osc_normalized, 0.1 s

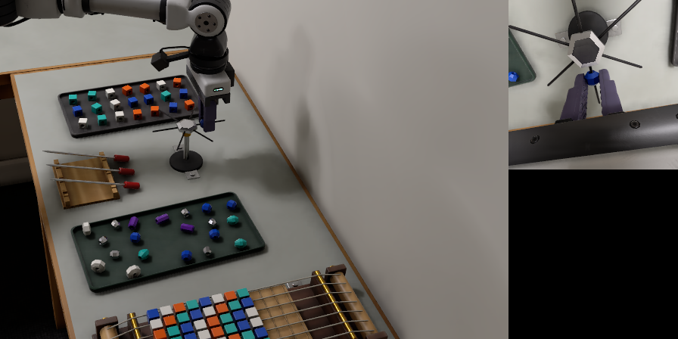R 836 39 90, 1 0 -100, 16 99 0, 16. Base. Camera 279 -969 930, 43 64 -64, 86 -50 7

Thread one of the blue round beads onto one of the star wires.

[-0.006, 0.002, 0.001, 0.000, 0.000, 0.000, 0.43, 0.000, 0.000, 0.000]
